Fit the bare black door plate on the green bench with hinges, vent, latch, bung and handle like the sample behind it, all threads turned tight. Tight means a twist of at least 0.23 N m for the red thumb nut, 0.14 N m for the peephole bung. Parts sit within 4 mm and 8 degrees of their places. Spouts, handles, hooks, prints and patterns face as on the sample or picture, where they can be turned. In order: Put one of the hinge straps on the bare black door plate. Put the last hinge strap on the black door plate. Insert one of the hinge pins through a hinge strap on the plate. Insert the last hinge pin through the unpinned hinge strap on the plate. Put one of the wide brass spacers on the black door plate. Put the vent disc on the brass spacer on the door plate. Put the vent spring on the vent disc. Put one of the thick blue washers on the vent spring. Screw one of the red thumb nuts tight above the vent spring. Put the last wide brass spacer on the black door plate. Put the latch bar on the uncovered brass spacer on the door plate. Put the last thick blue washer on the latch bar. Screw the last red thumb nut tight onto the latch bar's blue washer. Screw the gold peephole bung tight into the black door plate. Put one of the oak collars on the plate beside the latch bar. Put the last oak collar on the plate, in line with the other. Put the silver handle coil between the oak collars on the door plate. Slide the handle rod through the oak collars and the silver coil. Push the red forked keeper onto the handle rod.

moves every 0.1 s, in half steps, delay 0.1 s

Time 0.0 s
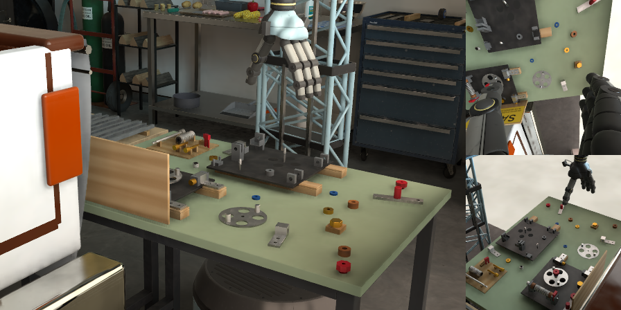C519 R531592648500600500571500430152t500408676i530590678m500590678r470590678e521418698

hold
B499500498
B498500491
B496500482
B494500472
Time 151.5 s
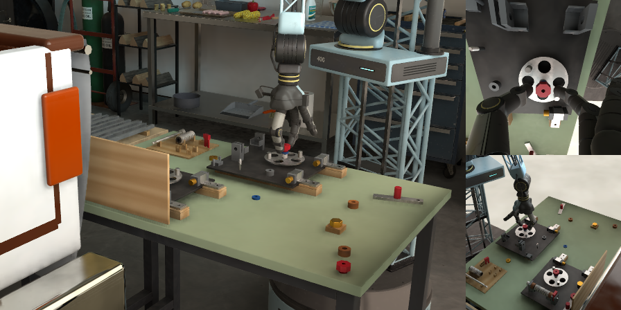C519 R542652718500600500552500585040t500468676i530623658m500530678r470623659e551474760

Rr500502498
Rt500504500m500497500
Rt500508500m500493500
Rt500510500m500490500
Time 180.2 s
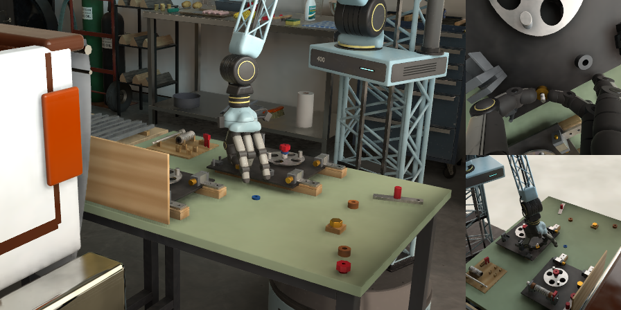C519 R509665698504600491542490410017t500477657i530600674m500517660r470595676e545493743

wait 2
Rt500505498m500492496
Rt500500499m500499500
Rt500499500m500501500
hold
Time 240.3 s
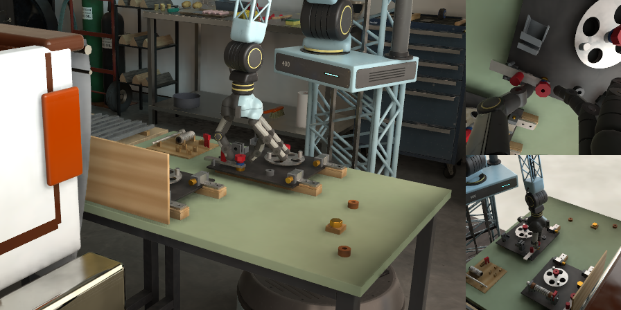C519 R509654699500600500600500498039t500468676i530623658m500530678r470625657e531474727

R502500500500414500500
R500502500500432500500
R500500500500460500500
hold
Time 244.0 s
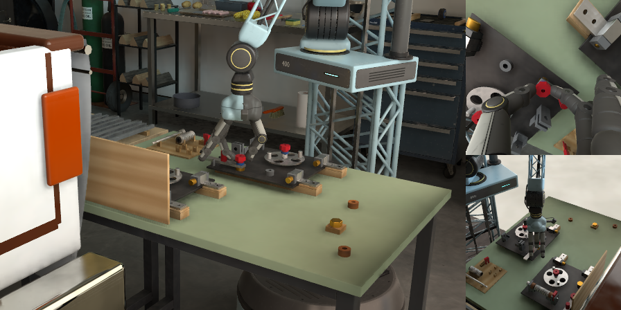C519 R509655699500600500400500510024t500475676i530607671m500522678r470603674e566484703

R500500500500520500500
hold
hold
Rt500508497i500501499m500488496r500504498
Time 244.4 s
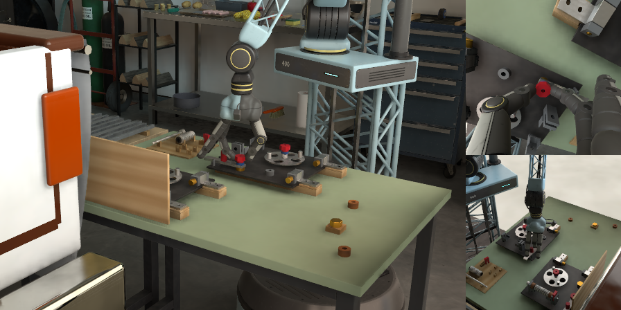C519 R509655699500600500402500519024t500475676i530607671m500522678r470603674e567485702

Rt500502499i500501500m500496499r500501499
Rt500499500m500501500r500499500
Ri500501499r500499501
Rt500499500m500501500r500496502
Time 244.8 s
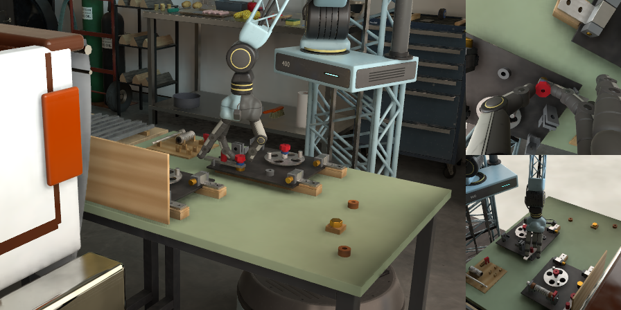C519 R509655699500600500402500519027t500473676i530606671m500524678r470603673e567484703

Rt500499500i500499501m500501500
Rt500497500i500503499m500504500r500501500
Rt500494500i500508494m500506500r500510494
Ri500512491r500516489
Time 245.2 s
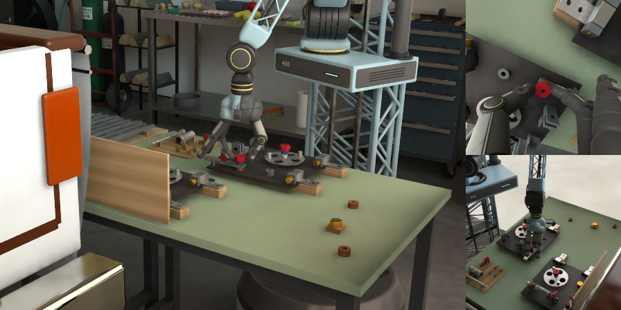C519 R509655699500600500402500518033t500471676i530609670m500527678r470604673e567484703

Rt500497500r500516489
Rr500515489
Rr500510492
R500500500500494500500i500505496r500506495
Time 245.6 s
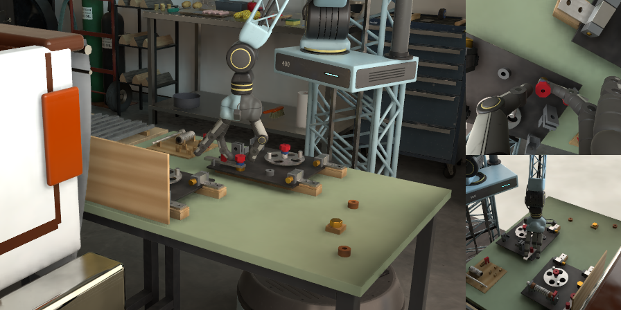C519 R509655699500600500402500518039t500468676i530617664m500530678r470622660e567484703

R500500500500472500500i500505496
R498498500500446500500i500505496e482490512
R498498500500426500500i500505495r500501499
R500500500500414500500
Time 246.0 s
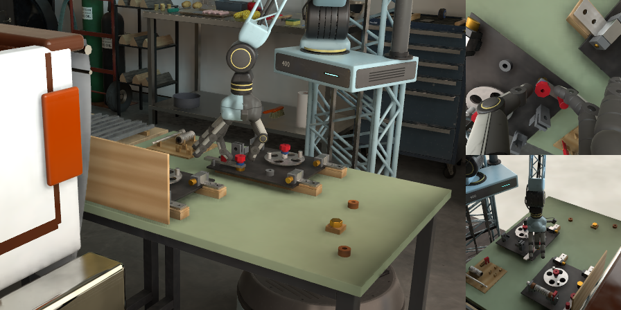C519 R509654699500600500402500482039t500468676i530621660m500530678r470624657e563482705

R500500502500408500500i500504496e459482527
R500498500500404500500i500503497
R500500500500402500500i500503497e459484527
R500500500498402500500
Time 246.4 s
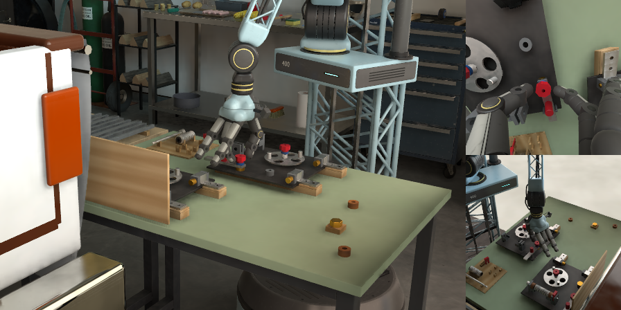C519 R509655699500600500439500421039t500468676i530619662m500530678r470625657e554478711

R500500500500400500500i500503497
R500498500500400500500i500503497e463490525
R500498498500400500500i500503497
R500500500500400500500i500503497
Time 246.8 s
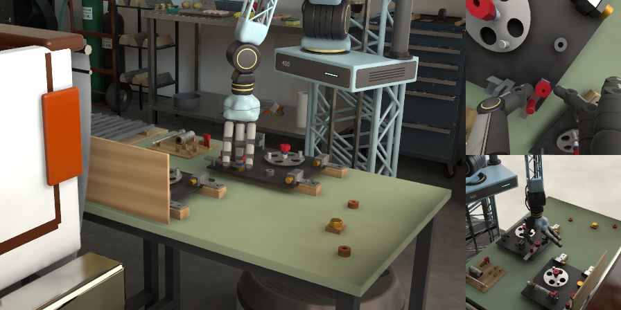C519 R509654699500600500511500401039t500468676i530617664m500530678r470625657e545476717

R500500500500400498500
R500500500500400498500i500505496e467496523
R500500500500402500500
R502500500500402500500
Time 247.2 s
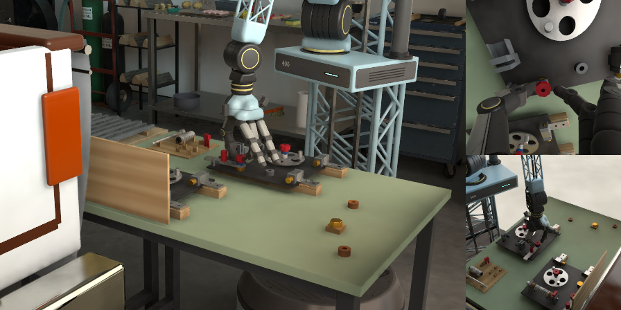C519 R509655699500600500577500436038t500469676i530618663m500530678r470625657e537475722

R500498500498400500500i500505496
R498500502498400500500i500505496
R500500502500400500500
R502500500500402500500e478500515
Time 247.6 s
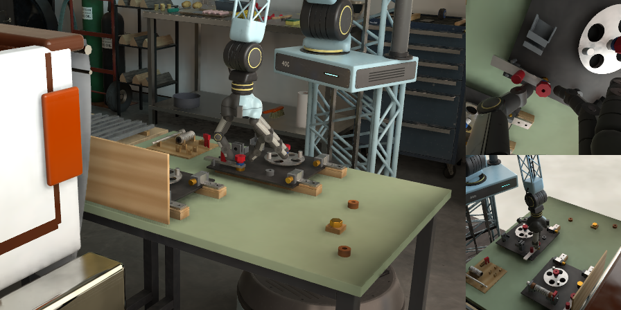C519 R509654699500600500600500508039t500468676i530623658m500530678r470625657e530474728

R502500500500414500500
R500500502500432500500i500502498
R500500500500460500500
hold
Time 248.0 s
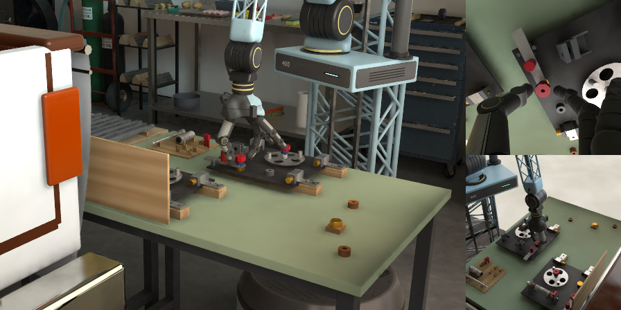C519 R509654699500600500583500556039t500468676i530623659m500530678r470625657e527474730

R500498500
Rt500501500i500502498m500499500
R500500502500500500500t500504500m500495500
Rt500508500m500492500
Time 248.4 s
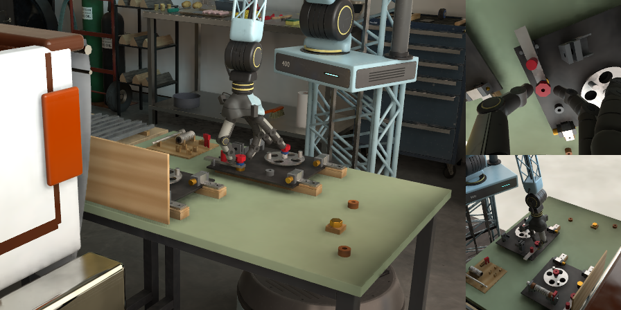C519 R509654699500600500582500557037t500469676i530622659m500529678r470625657e527474730

R500500500t500505500m500495500
Rt500505500m500495500
Rt500502499m500498499
Rt500506498i500501499m500491497r500497502
Rt500510496i500497503m500485494r500493506
R500500500500502500500t500511496i500493506m500483494r500493506
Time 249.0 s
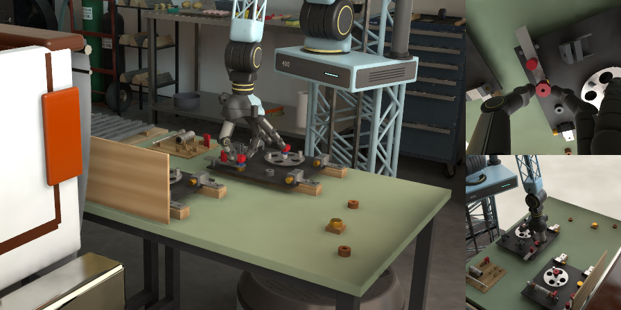C519 R509654699500600500582500557025t500474676i530621660m500523678r470623659e527474730

R500500500500522500500t500511496i500491507r500492506
R500498500500546500500i500492506r500492506
R500498500500572500500i500494505r500492506
R500498500500590500500i500495503r500492505
